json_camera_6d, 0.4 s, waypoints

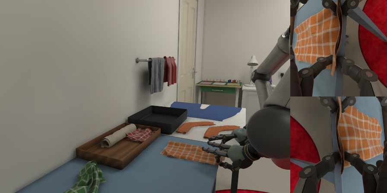R 369 264 944, -76 65 -1, -64 -75 17, 0, tips 0 -6 145, 23 86 142, 0 12 148, -23 81 144. L 323 282 853, -37 50 79, 64 75 -18, 0, tips 0 4 144, 23 -90 140, 0 -13 147, -23 -91 139. Camera 448, 0 -98 -19
{"right": {"position": [0.369, 0.264, 0.944], "rotation": [-0.099, -0.139, -0.985, -0.641, -0.748, 0.170], "gripper": 0.000, "thumb": [0.000, -0.006, 0.145], "index": [0.023, 0.086, 0.142], "middle": [0.000, 0.012, 0.148], "ring": [-0.023, 0.081, 0.144]}, "left": {"position": [0.323, 0.282, 0.853], "rotation": [0.678, -0.435, 0.593, 0.636, 0.751, -0.177], "gripper": 0.000, "thumb": [0.000, 0.004, 0.144], "index": [0.023, -0.090, 0.140], "middle": [0.000, -0.013, 0.147], "ring": [-0.023, -0.091, 0.139]}}

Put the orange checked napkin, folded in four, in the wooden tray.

{"right": {"position": [0.370, 0.263, 0.943], "rotation": [-0.099, -0.140, -0.985, -0.642, -0.747, 0.171], "gripper": 0.000, "thumb": [0.000, 0.005, 0.139], "index": [0.023, 0.086, 0.142], "middle": [0.000, -0.010, 0.138], "ring": [-0.023, 0.078, 0.145]}, "left": {"position": [0.323, 0.281, 0.853], "rotation": [0.678, -0.435, 0.593, 0.637, 0.751, -0.177], "gripper": 0.000, "thumb": [0.000, -0.004, 0.140], "index": [0.023, -0.090, 0.139], "middle": [0.000, 0.005, 0.140], "ring": [-0.023, -0.086, 0.141]}}
